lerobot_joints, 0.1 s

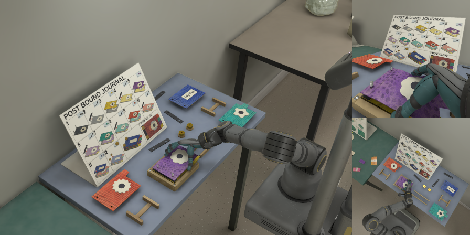R joints -88 49 -79 134 132 57 -62, 462 206 42, 9 64 -77, 99 -1 10, 81, tips 13 -16 100, 17 88 104, 3 93 104. Torso joints 458. Base. Camera -220 1197 1264, 44 -63 -64, -80 -60 4
{"j1.pos": -87.8, "j2.pos": 49.0, "j3.pos": -79.3, "j4.pos": 133.5, "j5.pos": 132.1, "j6.pos": 57.3, "j7.pos": -62.0, "grip.pos": 100, "thumb_x.pos": 12.9, "thumb_y.pos": -15.7, "thumb_z.pos": 100.3, "index_x.pos": 17.4, "index_y.pos": 88.4, "index_z.pos": 104.1, "middle_x.pos": 3.5, "middle_y.pos": 92.7, "middle_z.pos": 104.0, "t1.pos": 457.6, "forward.pos": 0.0, "left.pos": 0.0, "turn_left.pos": 0.0}

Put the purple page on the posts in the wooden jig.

{"j1.pos": -87.5, "j2.pos": 49.2, "j3.pos": -78.9, "j4.pos": 133.4, "j5.pos": 132.3, "j6.pos": 57.4, "j7.pos": -62.2, "grip.pos": 100, "thumb_x.pos": 13.5, "thumb_y.pos": -15.2, "thumb_z.pos": 100.5, "index_x.pos": 17.4, "index_y.pos": 87.7, "index_z.pos": 105.0, "middle_x.pos": 3.5, "middle_y.pos": 91.2, "middle_z.pos": 104.6, "t1.pos": 457.6, "forward.pos": 0.0, "left.pos": 0.0, "turn_left.pos": 0.0}
